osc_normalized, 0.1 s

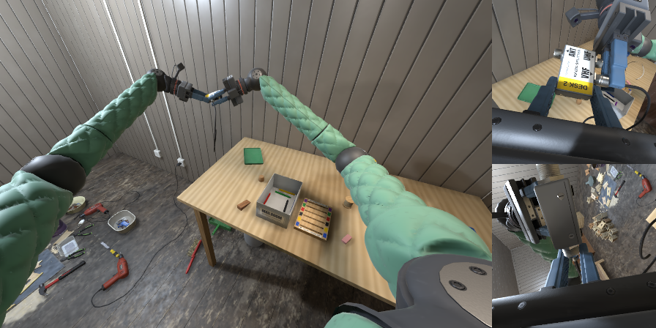R 916 -192 450, 22 90 -38, -9 -37 -93, 17. L 979 -177 446, -22 -90 -38, -97 24 1, 50. Camera 150 -37 686, 74 -30 -60, -37 -93 0

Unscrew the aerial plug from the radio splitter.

[-0.001, 0.004, 0.002, -0.115, 0.026, -0.002, 1.00, -0.003, -0.002, 0.016, 0.122, -0.030, 0.000, 0.28]
